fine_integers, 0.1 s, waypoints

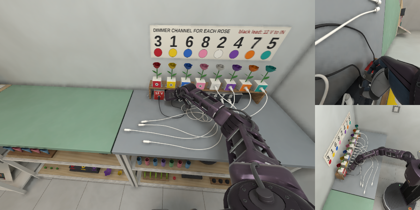R 642 -352 42, 58 -44 -68, 42 88 -21, 11, tips 14 23 91, 15 56 92, 5 36 62, -8 34 55, -18 33 50. Base. Camera 127 -36 544, 67 -29 -68, -39 -92 0
64226,-35162,4226,4228,23329,-4686,1087,1426,2264,9051,1451,5619,9184,478,3604,6224,-815,3426,5521,-1768,3251,5021,0,0,0

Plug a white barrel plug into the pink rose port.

64863,-35729,3434,4286,23487,-4614,1155,1496,2292,9016,1451,5668,9136,472,3611,6240,-819,3439,5466,-1791,3296,4984,5,-5,-1
